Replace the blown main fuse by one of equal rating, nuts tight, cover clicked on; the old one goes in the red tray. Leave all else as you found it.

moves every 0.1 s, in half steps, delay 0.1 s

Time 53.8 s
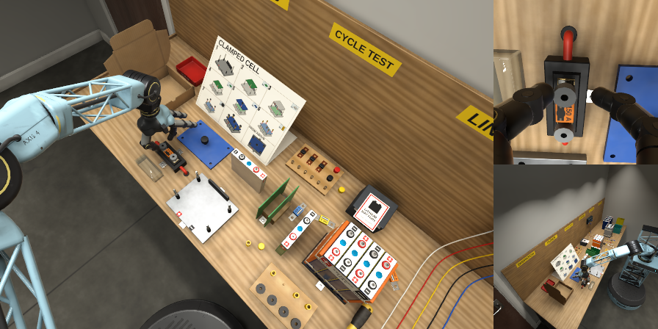C564 R430717379500600500571500570041t500463678i530625657m500527678r470625657e399589284

R514496490t500502500
R493498493t500506499
R472498491t500508499e478498492
R473498494
Rt500504499
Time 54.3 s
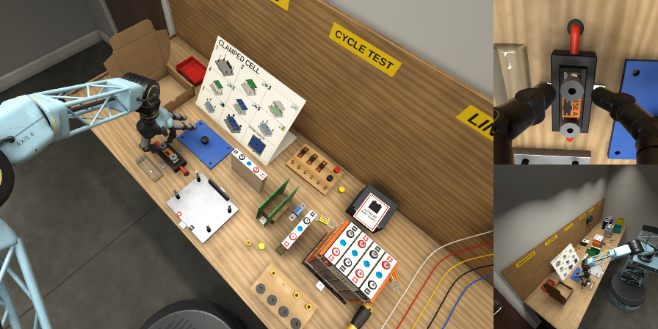C564 R427716377500600500571500570035t500469677i530625657m500527678r470625657e397588282

hold
hold
R500500500500538500500
R500502500500578500500
R498502499500592500500
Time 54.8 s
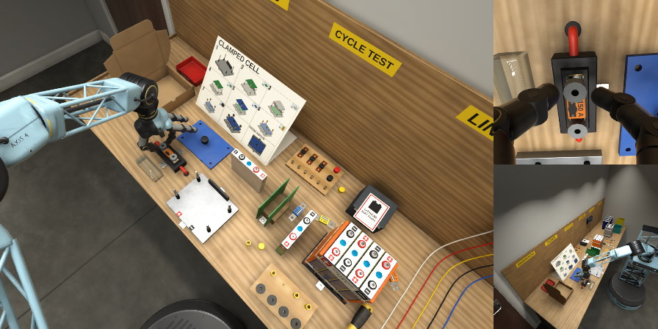C564 R428716377500600500588500548033t500470676i530625657m500527678r470625657e394589282

R498502499500586500500
R502506501500554500500
R499514502
R500510500500502500500
hold
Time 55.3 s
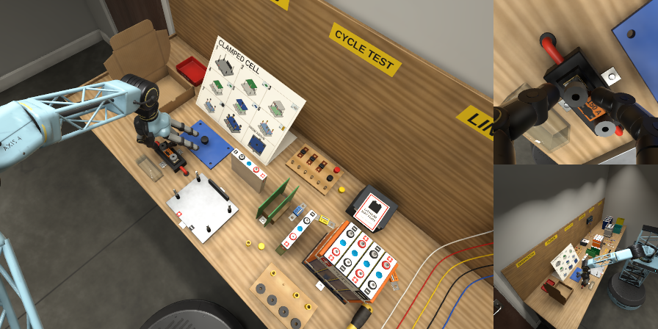C564 R427719377500600500600500508033t500470676i530625657m500527678r470625657e390593283

hold
hold
R500500500500500500500t500502500m500499501
R500500500500502500500t500506500m500496501
Rm500495500
Rt500506500m500494500
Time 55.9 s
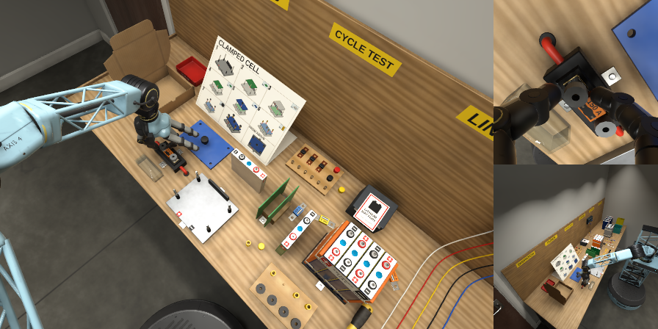C564 R427718377500600500600500507027t500474676i530625657m500524679r470625657e390593283

Rt500501499m500497499
R500500500500494500500t500504498i500497503m500492497r500497503
R500500500500462500500t500505498i500494505m500491497r500494505e507496500
R500498500500428500500t500507498i500493506m500489497r500493506
R500498500500410500500t500507498m500489497
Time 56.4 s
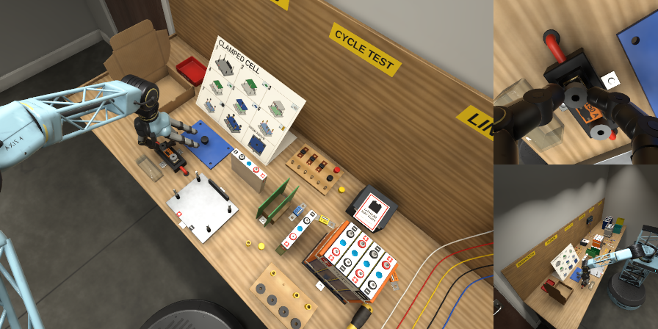C564 R427719377500600500594500534021t500477675i530620661m500521678r470620661e392592283

R500498500502408501500t500508498i500493505m500488496r500493505
R501498498502408501500i500494505m500488496r500494505
R501496498500408500500t500509497i500493505m500486495r500493505
R500496500500406500500t500511497i500494504m500485495r500494504
R500496500499412502500t500511496i500497502m500484494r500498502e533486501
